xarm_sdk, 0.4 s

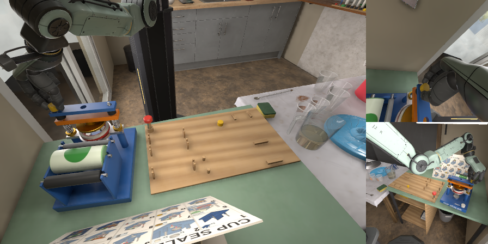R 310 -576 1032, 0 0 -100, -86 -51 0, 17, tips 18 36 148, 30 74 149, 8 71 149, -13 52 67. Camera 850 -519 1328, -57 44 -69, 62 79 -1
arm.set_servo_cartesian([309.8, -576.1, 1031.7, -179.8, -0.2, -59.4])
arm.set_gripper_position(128)
arm.move_thumb(17.8, 36.2, 148.0)
arm.move_index(30.3, 73.9, 149.2)
arm.move_middle(8.4, 71.3, 149.3)
arm.move_ring(-13.4, 52.1, 67.4)

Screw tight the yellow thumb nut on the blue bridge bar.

arm.set_servo_cartesian([310.4, -579.0, 1032.9, -180.3, -0.1, -64.2])
arm.set_gripper_position(138)
arm.move_thumb(18.1, 35.2, 148.1)
arm.move_index(30.5, 74.7, 149.1)
arm.move_middle(8.1, 72.3, 149.3)
arm.move_ring(-13.4, 52.2, 67.4)
